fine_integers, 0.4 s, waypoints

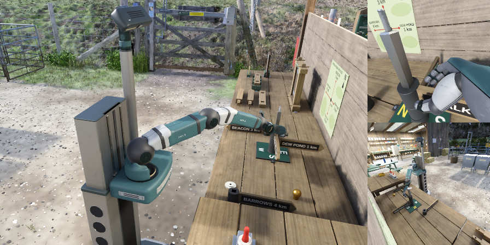R 632 656 164, -3 74 -67, 100 4 0, 46, tips 15 16 124, 22 77 125, 5 77 125. Base. Camera 488 -867 931, -24 86 -44, 96 28 1
63194,65610,16381,-16938,-17570,-7484,4574,1485,1586,12433,2169,7653,12498,455,7668,12530,0,0,0

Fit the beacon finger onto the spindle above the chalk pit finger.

61319,59959,22191,-17190,-18522,-7109,4573,1478,1550,12443,2069,7750,12497,459,7713,12526,-3,0,-1
